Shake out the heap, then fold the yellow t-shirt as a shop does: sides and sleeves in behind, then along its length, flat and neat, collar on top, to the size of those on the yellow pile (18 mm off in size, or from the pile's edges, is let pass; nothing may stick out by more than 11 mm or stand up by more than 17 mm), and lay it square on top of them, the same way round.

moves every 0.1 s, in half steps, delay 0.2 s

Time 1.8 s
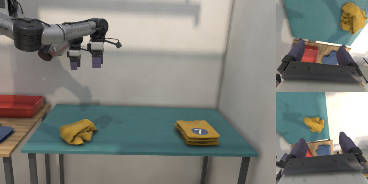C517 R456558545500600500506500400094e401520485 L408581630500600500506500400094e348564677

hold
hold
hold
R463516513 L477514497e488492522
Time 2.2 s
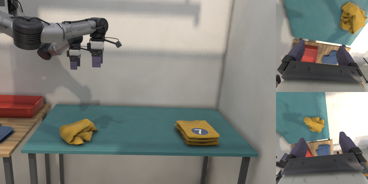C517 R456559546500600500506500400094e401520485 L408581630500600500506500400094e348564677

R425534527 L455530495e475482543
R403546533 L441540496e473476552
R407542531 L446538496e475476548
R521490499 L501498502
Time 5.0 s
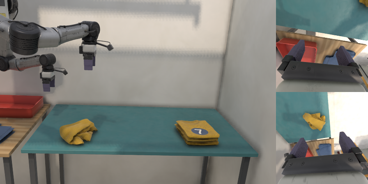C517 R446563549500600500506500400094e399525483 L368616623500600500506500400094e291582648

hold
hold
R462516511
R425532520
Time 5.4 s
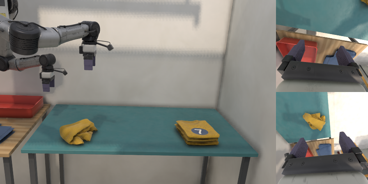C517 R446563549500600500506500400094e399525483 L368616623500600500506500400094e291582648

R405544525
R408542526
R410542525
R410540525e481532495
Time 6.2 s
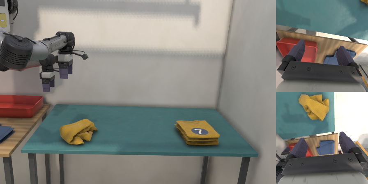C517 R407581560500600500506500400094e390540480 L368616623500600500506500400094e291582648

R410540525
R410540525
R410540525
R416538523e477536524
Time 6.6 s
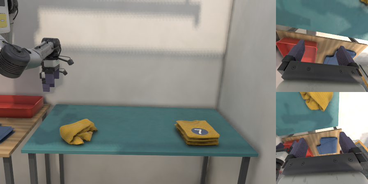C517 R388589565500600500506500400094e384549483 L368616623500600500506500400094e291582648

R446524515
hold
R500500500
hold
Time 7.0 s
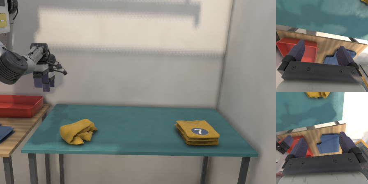C517 R378593568500600500506500400094e381554487 L368616623500600500506500400094e291582648

hold
hold
B501500500
B506500500
B513500500
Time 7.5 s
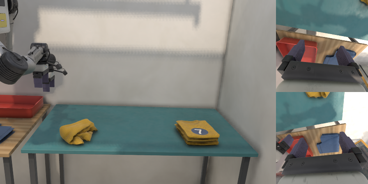C517 R378593568500600500506500400094e381554487 L368616623500600500506500400094e291582648

B520500500
B527500500
B533500500
B539500501
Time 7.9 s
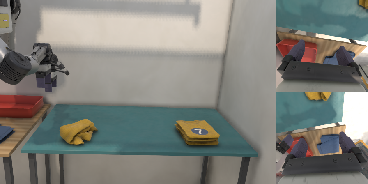C517 R384593568500600500506500400094e389554487 L373616623500600500506500400094e299582649

B544500501
B550500501
B555500500
B560500500
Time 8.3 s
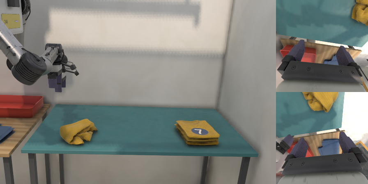C517 R404593570500600500506500400094e407554488 L393616624500600500506500400094e317582650

B563500500
B567500501
B570500501
B572500501
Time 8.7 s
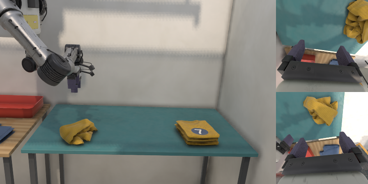C517 R427593571500600500506500400094e434554490 L416616626500600500506500400094e343582652

B573500501
B575499501
B575499500
B575500500
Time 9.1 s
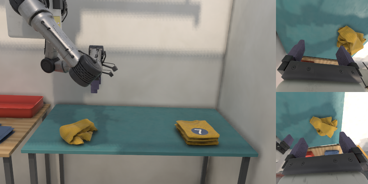C517 R458593573500600500506500400094e465554492 L447616628500600500506500400094e374582653

B573500501
B572499501
B570499501
B568500501
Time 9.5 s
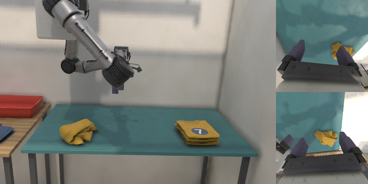C517 R493593575500600500507500400094e496554494 L482616630500600500507500400094e405582655

B565500501
B561499500
B556499500
B551500500
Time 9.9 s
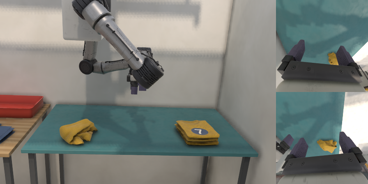C517 R521593577500600500507500400094e524554496 L510616632500600500507500400094e433582657

B546500501
B540500501
B534500500
B528499500
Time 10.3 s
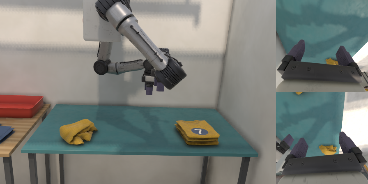C517 R539593579500600500507500400094e544554497 L528616633500600500507500400094e453582658

B521499500
B514500500
B508500500
hold
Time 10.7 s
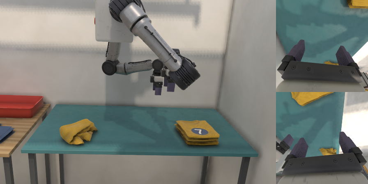C517 R551593579500600500507500400094e554554498 L539616633500600500507500400094e462582658

hold
hold
hold
hold
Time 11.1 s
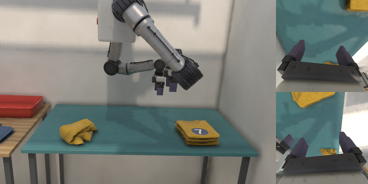C517 R551593579500600500507500400094e555554498 L540616633500600500507500400094e463582658

hold
B500500503
B500500510
B500500517
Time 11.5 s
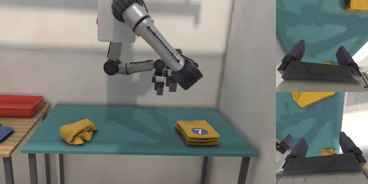C517 R551593579500600500507500400094e555554498 L540616634500600500507500400094e463582658

B500500524
B500500531
B500500538
B500500544
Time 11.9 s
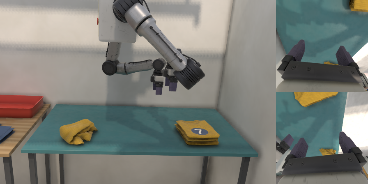C517 R551593583500600500513500401094e560554503 L537616637500600500513500401094e458582657

B500500550
B500500555
B500500561
B500500566
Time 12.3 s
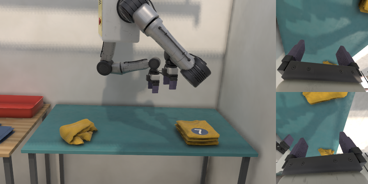C517 R550593593500600500526500403094e570554516 L529616645500600500526500403094e447582654

B500500570
B500500574
B500500578
B500500582
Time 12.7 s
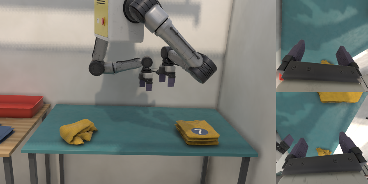C517 R545593610500600500547500412094e582554537 L513616655500600500547500412094e433582647

B500500583
B500500585
B500500586
B500500587
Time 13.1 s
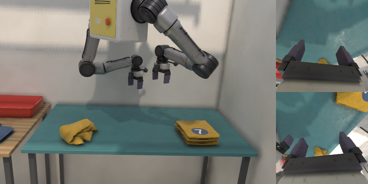C517 R536593626500600500567500426094e589554564 L494616662500600500567500426094e418582634

B500500586
B500500586
B500500586
B500500584
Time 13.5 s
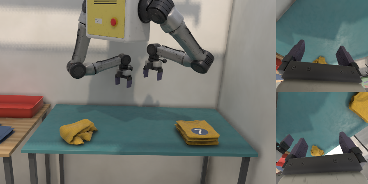C517 R525593638500600500582500442094e590554593 L476616664500600500582500442094e407582618

B500500581
B500500578
B500500574
B500500571
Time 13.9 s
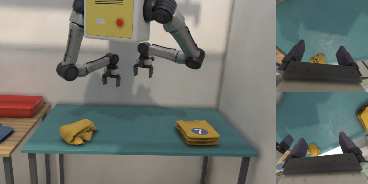C517 R508593650500600500594500467094e584554620 L453616661500600500594500467094e400582600

B500500566
B500500561
B500500556
B500500550
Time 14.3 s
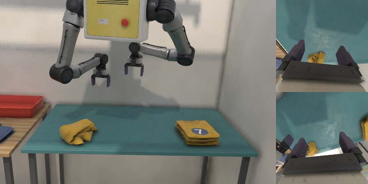C517 R495593654500600500599500484094e574554641 L440616656500600500599500484094e398582585

B500500544
B500500538
B500500532
B500500525
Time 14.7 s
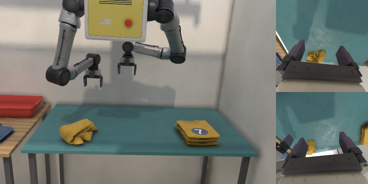C517 R485593656500600500600500498094e565554654 L429616650500600500600500498094e398582575

B500500517
B500500510
hold
hold
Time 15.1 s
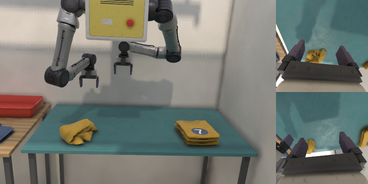C517 R479593657500600500600500505094e561554659 L425616647500600500600500505094e398582570

R519500493504484502500 L508512479497508502500
R540500485505470504500 L515524456494518501500
R552500482505464504500 L521532443492522502500
R551500483506464506500 L520530445492522502500
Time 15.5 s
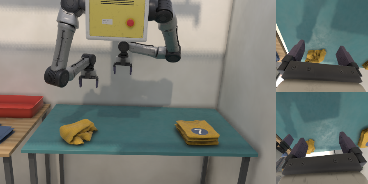C517 R482593656499600502599501512094e566553658 L426617644499600498600501501094e397581567

R547500485508462505500 L518528449492520502500
R550500481508462505500 L519530446492520502500
R548500482506464506500 L519530446492522502500
R548500482506464506500 L520530448492522502500
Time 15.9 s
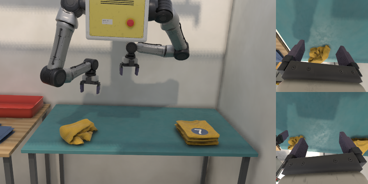C517 R492593652494600505592503539094e578548655 L430624632497600493599502485094e395579561

R548500482506464506500 L519528446492520502500
R548500482508464505500e557462479 L519530446492520502500
R548500482507464503500 L517530447492522502500
R548498482505464504500 L518528449493522500500
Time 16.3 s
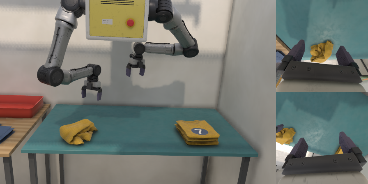C517 R504593648488599508576504565094e591541650 L435631619493599487595503468094e393577557

R550500481506464506500 L517528447493520500500
R550500481506464506500 L519530446492520502500
R548500482508464505500 L519530446492522502500
R548500482508462505500 L518528449492522502500
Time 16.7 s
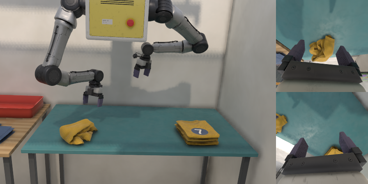C517 R514593644482598509556503583094e603532643 L438637608489598483589502454094e393575554

R547500481506462506500 L517528447492520502500
R547498481506464506500 L517532452492518502500
R537498480504470507500 L513546464496512500500
R527500479504474510500 L505562478
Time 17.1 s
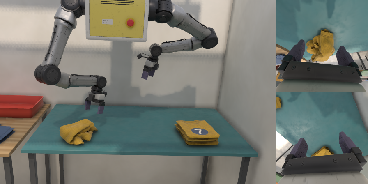C517 R524593640475597508532500595094e613523633 L442644597485597480581500441094e393575552

R522500479503476512500 L500568488
R522500479502478511500 L499564491500500500500
R515500486501486506500 L501540494
L499514498
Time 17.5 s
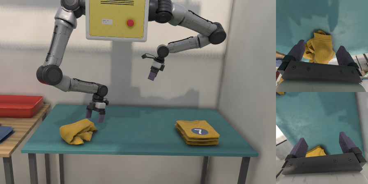C517 R530593636467594505514500599094e619516625 L443657594484597479579500439094e396576554

hold
hold
hold
L500504500
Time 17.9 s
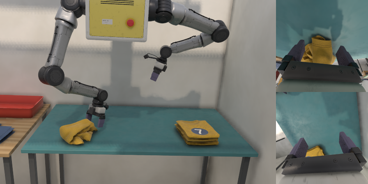C517 R530593635466594504512500599094e620515624 L443659593484597479579500439094e396576554

L500510500
L500512500
L500512500
L500512500
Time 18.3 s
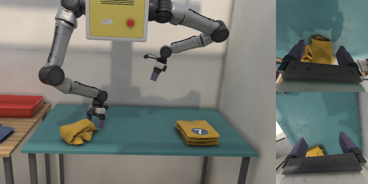C517 R530593635466594504512500599094e620515624 L443661593484597479579500439094e397577554

L501512502
L501510502
L500510500
L499512498
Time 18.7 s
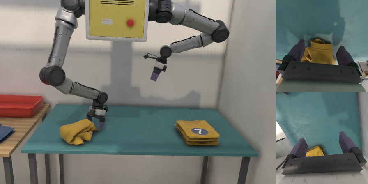C517 R530593635466594504512500599094e620515624 L443663594484597479579500439094e398577555

L500512500
L501512502
L500512500
L500512500
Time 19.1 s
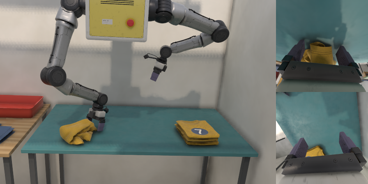C517 R530593635466594504512500599094e620515624 L443666594484597479579500439094e399578556

L500512500
L500500500
hold
hold
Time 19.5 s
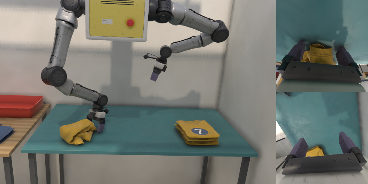C517 R530593635466594504512500599094e619515624 L443666594484597480579500439094e399578556

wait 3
L499500498500500500460
L499500498500500500460
L499500498500500500460
L500500500
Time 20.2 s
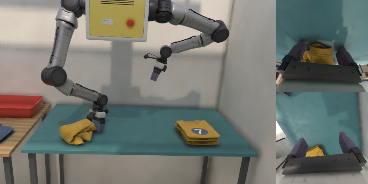C517 R530593635466594504512500599094e620515624 L443666593484597480579500439094e399578556

hold
L500500500500500500460
L500500500500500500460
L500500500500500500490
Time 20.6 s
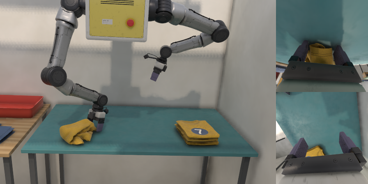C517 R530593635466594504512500599094e620515624 L443666593484597480579500439067e399578556

L500500500500500500490
L500500500500500500490
L500500500500500500490
L500500500500500500490
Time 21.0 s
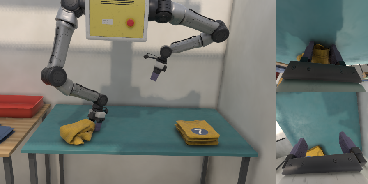C517 R530593635466594504512500599094e620515624 L443666593484597480579500439044e399578556

L500500500500500500490
L500500500500500500490
L500500500500500500490
L500500500500500500490
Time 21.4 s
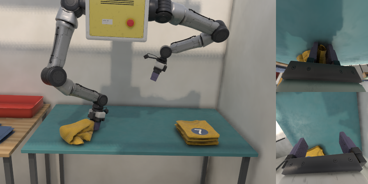C517 R530593635466594504512500599094e620515624 L443666593484597480579500439020e399578556

L500500500500500500492
L500500500500500500493
hold
hold
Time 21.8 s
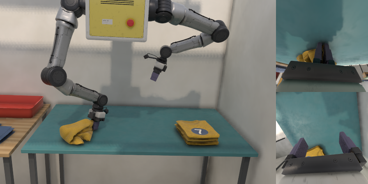C517 R530593635466594504512500599094e620515624 L443666593484597480579500439005e399578556

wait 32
L497470514503498498500
L493442528507494496500
L490428534507494496500
L491428536507494496500
L493428535509494495500
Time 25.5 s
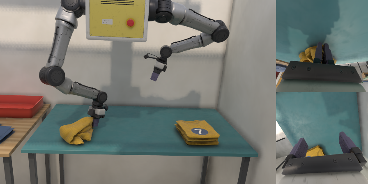C517 R530593635466594504512500599094e620515624 L441657598487598483581500441005e395576554

L490428534509494495500
L490428534507494496500
L491428536507494496500
L493428535509494495500
